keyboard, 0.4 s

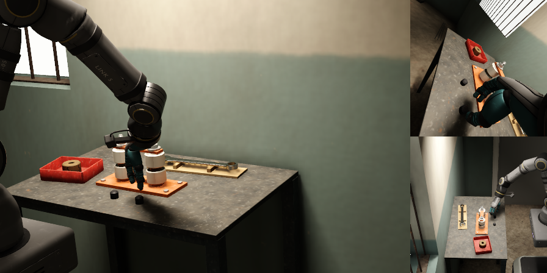R -171 470 1290, 0 100 0, -32 0 95, 30, tips 13 18 104, 20 61 105, 6 61 105. Base. Camera 1319, -2 28 96, 100 6 0

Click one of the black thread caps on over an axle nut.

> d1 f27
